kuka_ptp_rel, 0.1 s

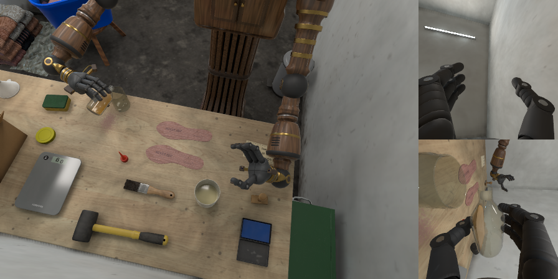R joints -3 55 69 140 -85 -110, 474 -438 147, 34 93 -16, -4 18 98, 48, tips 0 -34 144, 23 26 146, 0 31 146, -23 31 146. L joints 36 3 37 -47 95 -4, 656 93 238, 15 -75 64, 98 3 -19, 88, tips 0 54 145, 23 -52 146, 0 -51 147, -23 -52 147. Torso joints 879. Camera 916 24 936, -42 -4 -91, -20 98 4

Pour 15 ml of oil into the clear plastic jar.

R: PTP_REL {A1 0.06, A2 -0.03, A3 -0.05, A4 -0.06, A5 -0.01, A6 0.04}
R: GRIP(32.7)
L: PTP_REL {A1 0.29, A2 -0.05, A3 -0.39, A4 -0.05, A5 0.05, A6 -0.07}
L: GRIP(88.0)
